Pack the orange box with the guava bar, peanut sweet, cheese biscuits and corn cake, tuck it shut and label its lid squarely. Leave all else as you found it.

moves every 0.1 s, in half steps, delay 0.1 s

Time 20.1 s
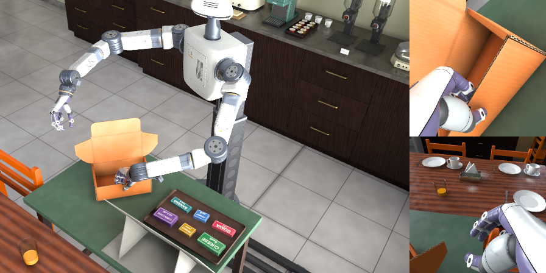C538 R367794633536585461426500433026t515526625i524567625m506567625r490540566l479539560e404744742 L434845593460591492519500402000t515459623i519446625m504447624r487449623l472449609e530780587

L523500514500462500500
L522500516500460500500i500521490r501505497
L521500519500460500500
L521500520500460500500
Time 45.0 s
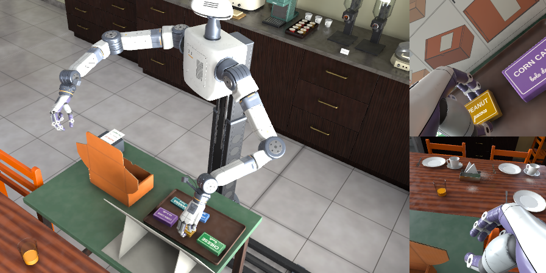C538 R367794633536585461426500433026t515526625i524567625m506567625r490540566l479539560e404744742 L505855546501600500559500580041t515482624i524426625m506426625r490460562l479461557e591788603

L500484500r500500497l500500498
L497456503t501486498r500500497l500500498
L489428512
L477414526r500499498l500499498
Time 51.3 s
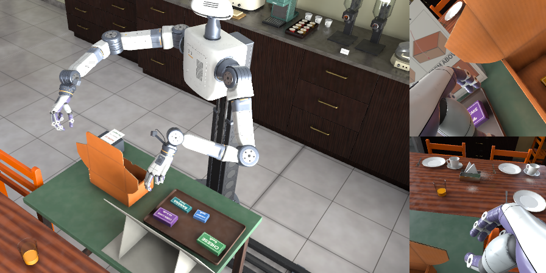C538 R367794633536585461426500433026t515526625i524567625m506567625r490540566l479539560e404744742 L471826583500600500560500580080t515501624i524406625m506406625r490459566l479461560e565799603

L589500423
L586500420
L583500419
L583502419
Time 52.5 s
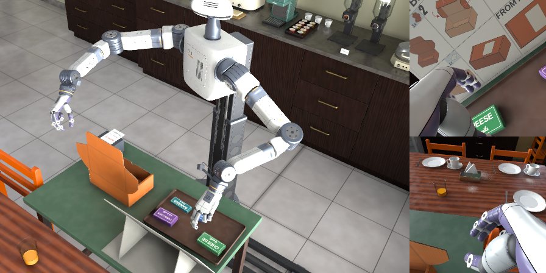C538 R367794633536585461426500433026t515526625i524567625m506567625r490540566l479539560e404744742 L521832538500600501561500579080t515501624i524406625m506406625r490459566l479461560e605768599

L547582456e490518503
L542580459e485522500
L527556474e489516499
Le496508501
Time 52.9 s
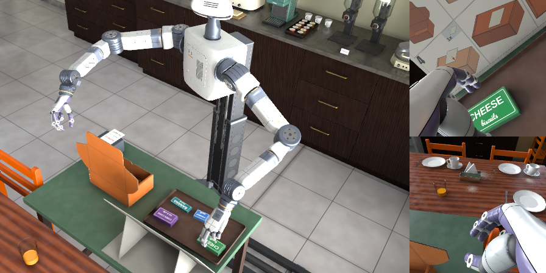C538 R367794633536585461426500433026t515526625i524567625m506567625r490540566l479539560e404744742 L530847529500600501561499579080t515501624i524406625m506406625r490459566l479461560e604770599

hold
hold
hold
L500520500498500501500t500488500i500512500m500512500
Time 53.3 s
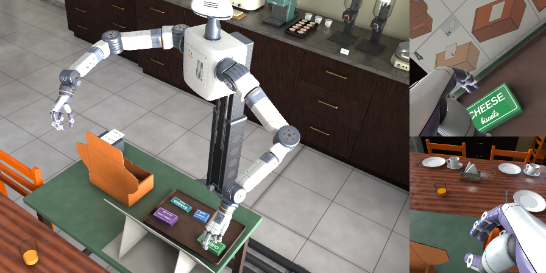C538 R367794633536585461426500433026t515526625i524567625m506567625r490540566l479539560e404744742 L530848529500600500561500579080t515501624i524406625m506406625r490459566l479461560e603771599

L497538499
L498540501t500489500i500511500m500512500
L497524499t500490500i500506500m500506500
Lt500496500i500505500m500505500
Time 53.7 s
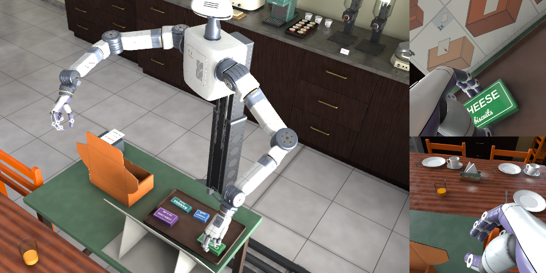C538 R367794633536585461426500433026t515526625i524567625m506567625r490540566l479539560e404744742 L530854529500600500561500579054t515488624i524419625m506419626r490459566l479461560e601775600

L500504500t500501500i500501500m500501500
Lt501496500i500502500m500503499l500500499
Lt501489499i499505500m500505499r500500497l500500497
Lt501485498i499506499m500506498l501500497
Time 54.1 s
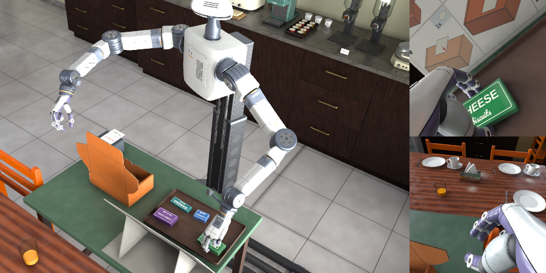C538 R367794633536585461426500433026t515526625i524567625m506567625r490540566l479539560e404744742 L530855529500600499561501579052t515488625i524421626m506421625r490459565l479461559e601776600

Lr500500497
Lt501485498i500508499m500509499r500500497l501499497
L500482500
L497452503r500500497l500500498
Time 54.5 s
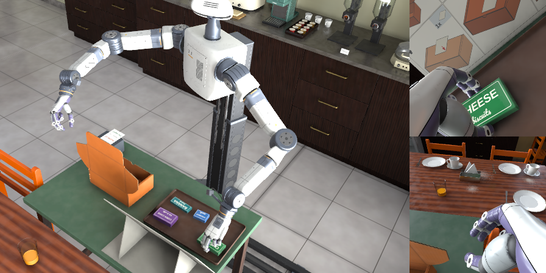C538 R367794633536585461426500433026t515526625i524567625m506567625r490540566l479539560e404744742 L530855529500600499561501579050t515486624i524421625m507421625r490460561l479461555e601776600

L487422513r500500497l500500498
L473410528
L459410543
L447414551r499499498l500499498
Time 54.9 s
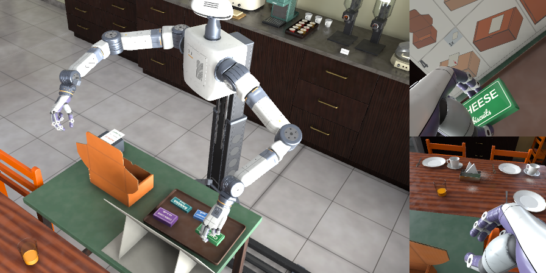C538 R367794633536585461426500433026t515526625i524567625m506567625r490540566l479539560e404744742 L527840532500600499561501579050t515486624i524422625m507422626r490460558l479460553e605769599

L439430558
L432450564
L425470573m499508498r500498499l500499499
L420486578
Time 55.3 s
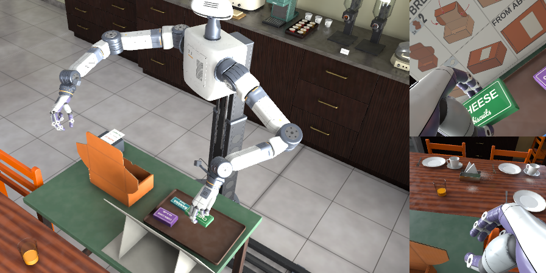C538 R367794633536585461426500433026t515526625i524567625m506567625r490540566l479539560e404744742 L514827544500600499561501579050t515486624i524422625m507422626r490459557l478459551e605768598

L415496582
L414500584
L415498582
L416498584
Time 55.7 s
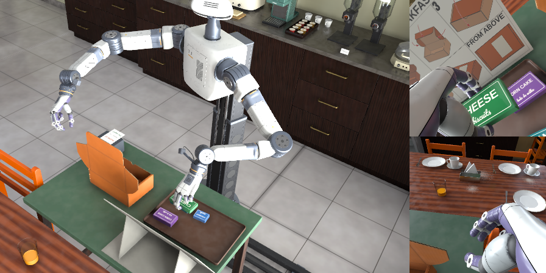C538 R367794633536585461426500433026t515526625i524567625m506567625r490540566l479539560e404744742 L497826560500600499561501580050t515487624i524422625m506422626r490457556l478459551e596777597

L415498582
L413500583
L412500579
L409502576
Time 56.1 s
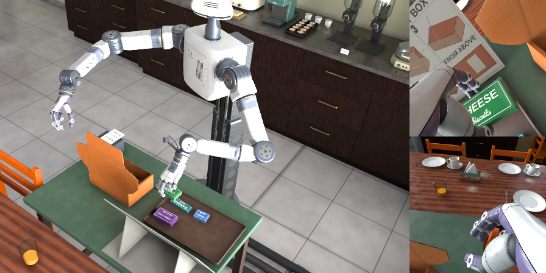C538 R367794633536585461426500433026t515526625i524567625m506567625r490540566l479539560e404744742 L480826576500600499561501579050t515487624i524422625m506422626r490457556l478459551e580791599

L407504570500498500500
L402506567e390538525
L399506566
L401506563
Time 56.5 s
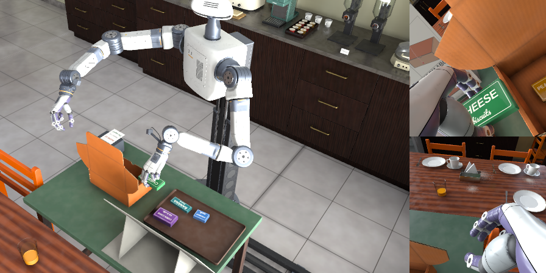C538 R367794633536585461426500433026t515526625i524567625m506567625r490540566l479539560e404744742 L461827590500600499560501580050t515487624i524422625m506422626r490457556l478459551e559801604

L401508565
L401508565
L401506563
L401506563
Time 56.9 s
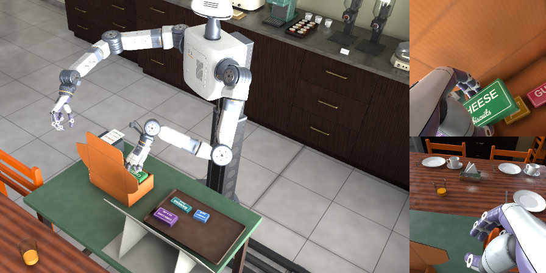C538 R367794633536585461426500433026t515526625i524567625m506567625r490540566l479539560e404744742 L442829603500600499560500580050t515487624i524422625m506422626r490457556l478459551e538805611

L422504550e424492531
L459502528
hold
L502500499
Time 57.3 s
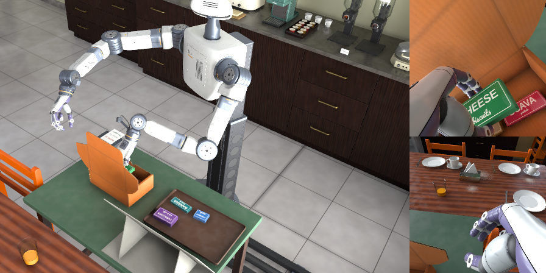C538 R366795633536585461426500433026t515526625i524567625m506567625r490540566l479539560e404744742 L428829611500600499560500580050t515487624i524422625m506422626r490457556l478459551e523804617

hold
hold
Lt499485498m500508498
L498520501
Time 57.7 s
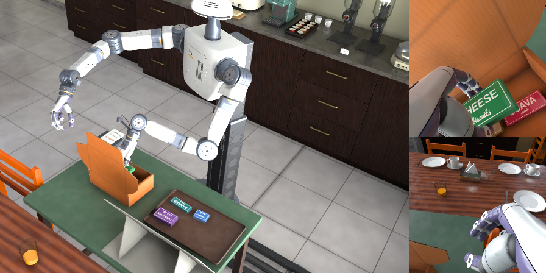C538 R367794633536585461426500433026t515526625i524567625m506567625r490540566l479539560e404744742 L429829611500600499560501580050t515487624i524422625m506422626r490457556l478459551e523804617

L496554501500502500500
L497582503502504499500
L497588503
L496576501
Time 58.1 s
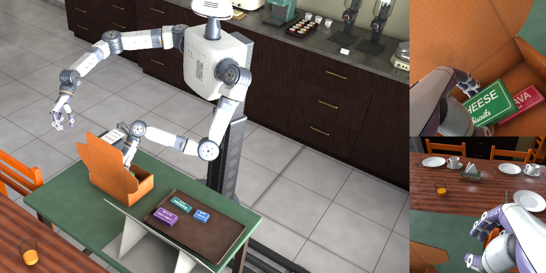C538 R367794633536585461426500433026t515526625i524567625m506567625r490540566l479539560e404744742 L428840611500600500561500579050t514487624i524422625m506422626r490457556l478459551e525806619

L499560503t502485498i499507499
L500538500
L500518500
hold
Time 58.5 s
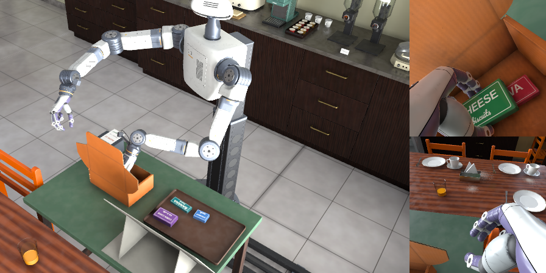C538 R367794633536585461426500433026t515526625i524567625m506567625r490540566l479539560e404744742 L428851611500600500561500579050t515487624i524422625m506422625r490457556l478459551e526808622

hold
Lt501489499i499505500m500506499
Lt500496500i500502500m500502500
Lt500501500i500499500m500499500
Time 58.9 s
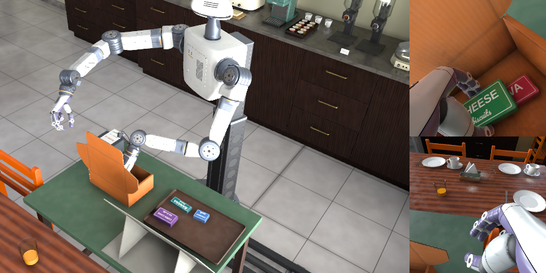C538 R367794633536585461426500433026t515526625i524567625m506567625r490540566l479539560e404744742 L428851611500600500561500579050t515487624i523422626m506422625r490457556l478459551e526808622

Lt500503500i500497500m500497500
Lt500505500i500495500m500495500
Lt500515500i500485500m500484500r500500503l500500503
Lt500511500i500487500m500487500r500501504l500501503
Lr500502507l501502506
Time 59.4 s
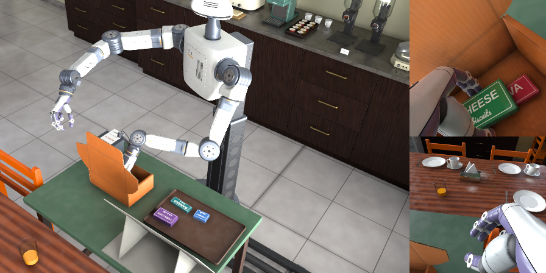C538 R367794633536585461426500433026t515526625i524567625m506567625r490540566l479539560e404744742 L428851611500600500561500579066t515495625i524414626m506414626r490457557l478459551e526808622

Ll500501503
L500498500r500499503
L500492500r500500502l500500502
L500460500t500499500r500500502e496492487
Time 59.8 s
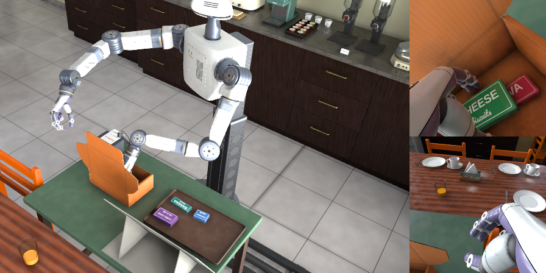C538 R367794633536585461426500433026t515526625i524567625m506567625r490540566l479539560e404744742 L428851611500600500561500579081t515501624i524406626m506406626r490459563l478460556e526808622

L500426500e491488480
L503406497r500501501l501500501e488484476
L512408492r500501501l501500501
L533426479
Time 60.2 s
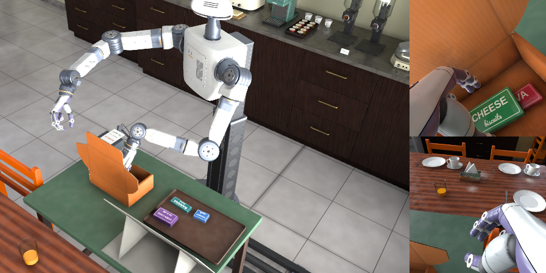C538 R367794633536585461426500433026t515526625i524567625m506567625r490540566l479539560e404744742 L428839611500600500561500579080t515500624i524406626m506406626r490459565l478460558e525806619

L554450466500498500500
L578474450501496497500
L590488441502496499500
L597494437500496500500
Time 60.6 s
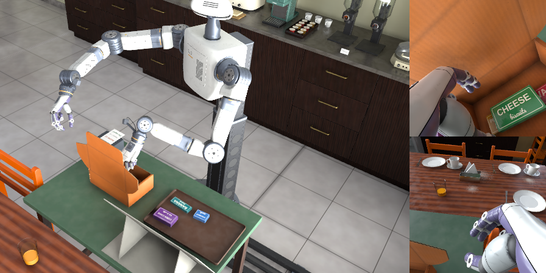C538 R367794633536585461426500433026t515526625i524567625m506567625r490540566l479539560e404744742 L438828605500600500560500580080t515500624i524406626m506406626r490460566l479460559e532805613

L598496439500496500500e597490462
L598494439499494498500e597482462
L597496437
L595496436500496500500
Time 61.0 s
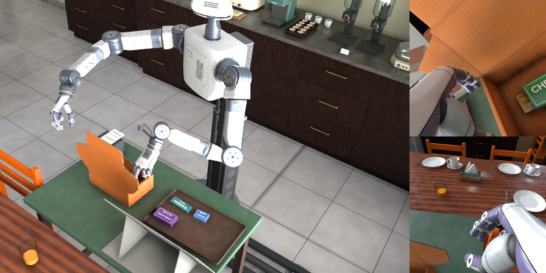C538 R367794633536585461426500433026t515526625i524567625m506567625r490540566l479539560e404744742 L457827593500600500558500582080t515500624i524406626m506406626r490460566l479460559e551803606

L590498433500496500500
L572514429500494500500
L549534425
L530558429
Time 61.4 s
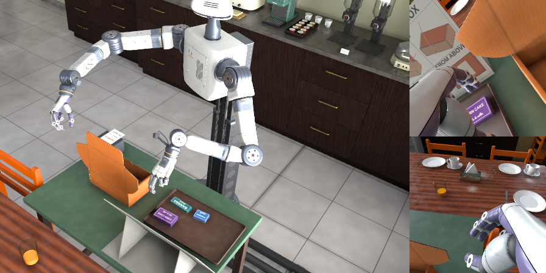C538 R367794633536585461426500433026t515526625i524567625m506567625r490540566l479539560e404744742 L475827580500600500555500583080t515500624i524406626m506406626r490460566l479460559e570797602

L521574434500498500500
L516584440
L518582444500496500500e506500504
L512554465
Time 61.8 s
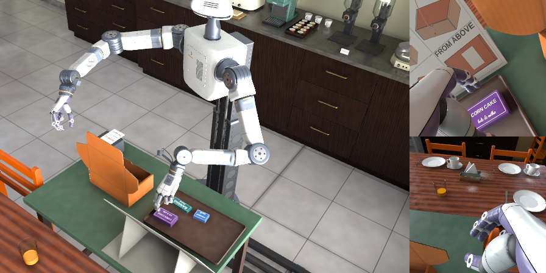C538 R367794633536585461426500433026t515526625i524567625m506567625r490540566l479539560e404744742 L480840566500600501554500584080t515500624i524406626m506406626r490460566l479460559e576796602

hold
hold
hold
L500500500
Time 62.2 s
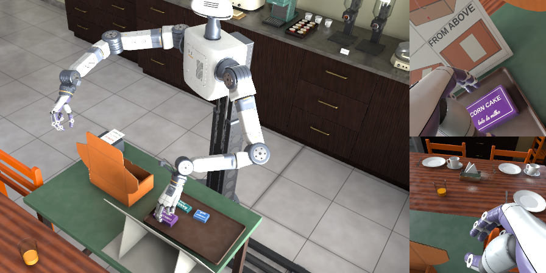C538 R367794633536585461426500433026t515526625i524567625m506567625r490540566l479539560e404744742 L481847562500600501553500585080t515500624i524406626m506406626r490460566l479460559e576796602

L499514498t500489500i500511500m500511500
L501536497499502498500
L500544500t500489500i500510500m500512500
L500534500t500490500i500510500m500510500
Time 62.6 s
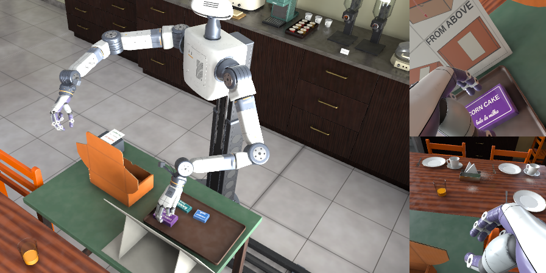C538 R367794633536585461426500433026t515526625i524567625m506567625r490540566l479539560e404744742 L481850562500600500553500585063t515492625i524414626m506414626r490460566l479460559e575796603

L500518500498500501500t500497500i500504500m500505500
Lt500501500i500500499m500501500
Lt501495500i500501500m500503499r500500499
Lt501489499i500504500m500505499r500500497l500500498
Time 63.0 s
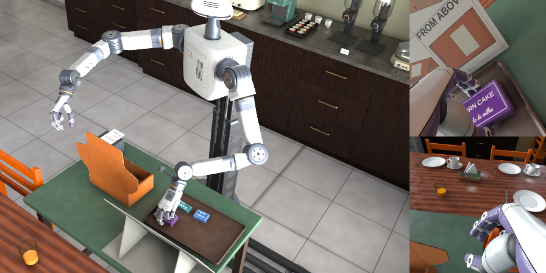C538 R367794633536585461426500433026t515526625i524567625m506567625r490540566l479539560e404744742 L481855562500600500554500584054t515489625i524420625m506420626r490460566l479460559e575798604

Lt501485498i499507499m500507498
Lr500500497l501500497
Lt501485498i499508499m499509498r500500497
L500496500r500500497l501500498
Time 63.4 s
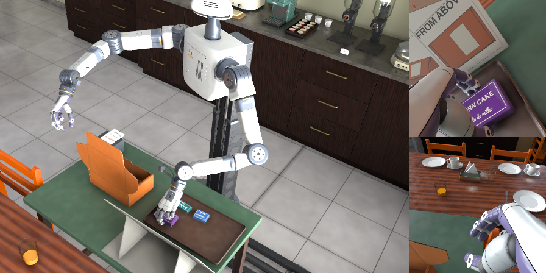C538 R367794633536585461426500433026t515526625i524567625m506567625r490540566l479539560e404744742 L481855562500600500554500584051t515487624i523420625m507421625r490460563l479460557e575798605

L499470503r500500497l500500498
L498440507t500485498r500500497l500500498
L492418521
L487414538r500499498l500499498
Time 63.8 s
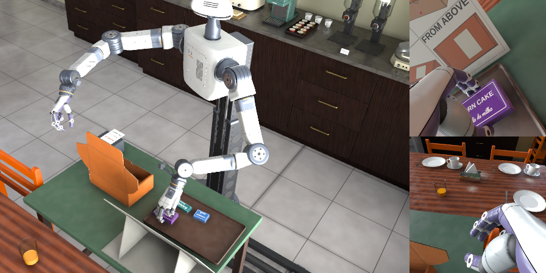C538 R367794633536585461426500433026t515526625i524567625m506567625r490540566l479539560e404744742 L481849562500600499554500584051t515487624i523421625m506421625r490460559l479460554e576797603

L482414554500502500500
L480418561e484496488
L474432569502502499500r499499499l500499499
L467452574502502499500
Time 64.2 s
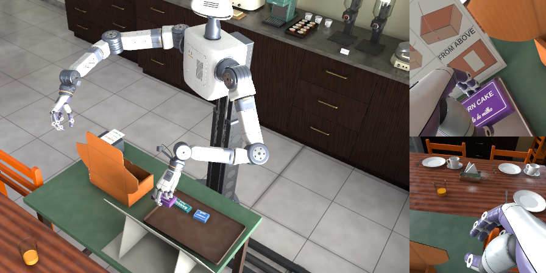C538 R367794633536585461426500433026t515526625i524567625m506567625r490540566l479539560e404744742 L478833572500600499554501584051t515487624i523421625m506421625r491459558l479459552e574795601

L446476574502504499500
L426494570500504500500r500499499
L411504564500504500500
L408506561500504500500
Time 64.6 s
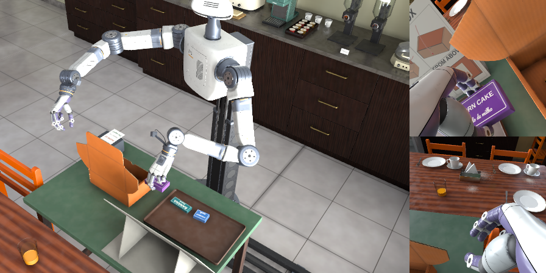C538 R367794633536585461426500433026t515526625i524567625m506567625r490540566l479539560e404744742 L468826586500600500556500583051t515487624i523421625m506421625r490458557l478458551e563800604

L408506559500504500500
L410506558500504500500e405512526
L408506559500504500500e406506528
L408506559500504500500e407502532
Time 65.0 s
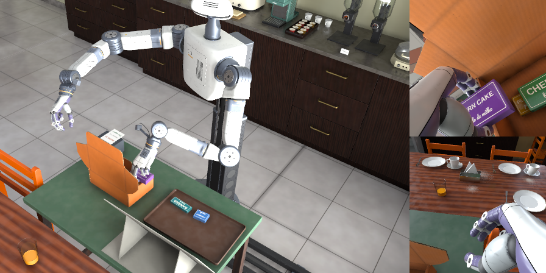C538 R367794633536585461426500433026t515526625i524567625m506567625r490540566l479539560e404744742 L450828598500600500558500581051t515487624i523421625m506421625r490458556l478458551e544805609

L406506562500504500500e409498538
L413506557500504500500
L445502537
L478500516
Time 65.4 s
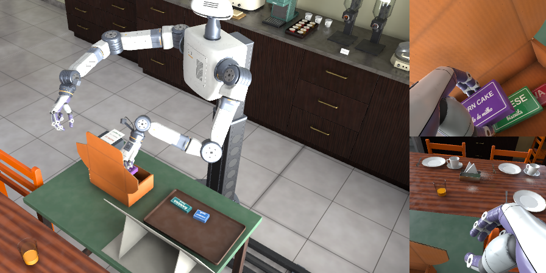C538 R367794633536585461426500433026t515526625i524567625m506567625r490540566l479539560e404744742 L432829609501600500560500580051t515487624i523421625m506421625r490458556l478458551e525804616

hold
L503500497501500502500
L502500499
L500516500t499485498m501508498r500499499
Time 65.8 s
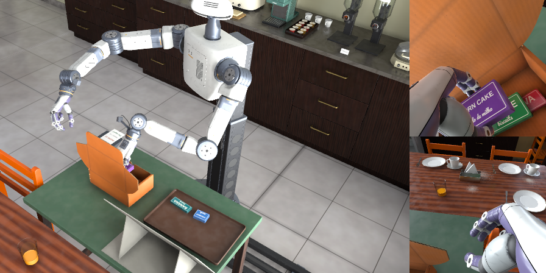C538 R367794633536585461426500433026t515526625i524567625m506567625r490540566l479539560e404744742 L429829611501600500561500580051t515487624i523421625m506421625r490458556l478458551e523804618

L497546499
L499568498501502502500
L501570497
L501558497
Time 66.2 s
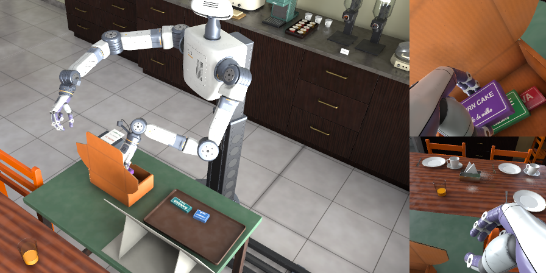C538 R367794633536585461426500433026t515526625i524567625m506567625r490540566l479539560e404744742 L429837611500600500561500579051t513487624i523421625m507421625r490457556l478458551e525806619

L501546497
L500530500
Lt502485498
hold
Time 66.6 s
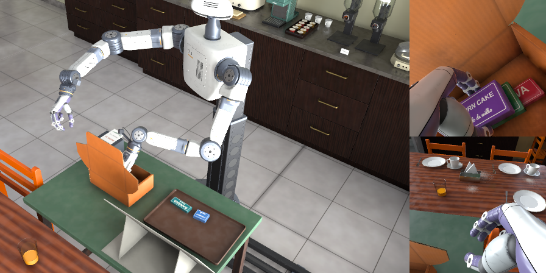C538 R367794633536585461426500433026t515526625i524567625m506567625r490540566l479539560e404744742 L429846611500600500561500579051t513487624i523421625m507421625r490457556l478458551e527807621

hold
Rt500498500i500502500m500502500 L500500500t501488499i500505500m499506499
Lt500496500i500502500m500502500
Ri500502500 Lt500501500i500499500m500499500
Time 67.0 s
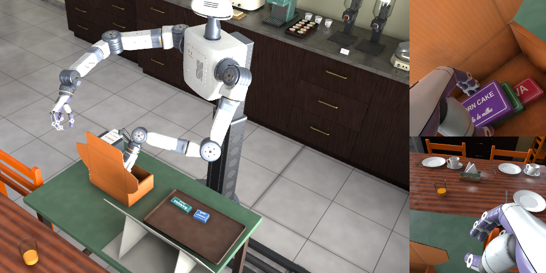C538 R367794633536585461426500433027t515526625i524567625m506568625r490540566l479539560e404744742 L429847611499600500561500579051t514487624i523421625m507421625r490457556l478458551e527807621

L500498500t500503500i500497500m500497500
Lt500505500i500495500m500495500
Lt500506500i500493500m500493500r500502504l500501502
Lt501504500i500495500r500501504l500502505
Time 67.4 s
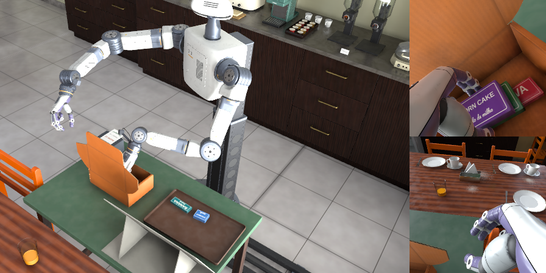C538 R367794633536585461426500433030t515525624i524569625m506569625r490540566l479539560e404744742 L429847611499600500561500579060t514492624i524416625m507417625r490457556l478458551e527807621

Lt501501500r500502507l500501504
Lr500501505
Lr500500504l500500502
L500494500r500500502
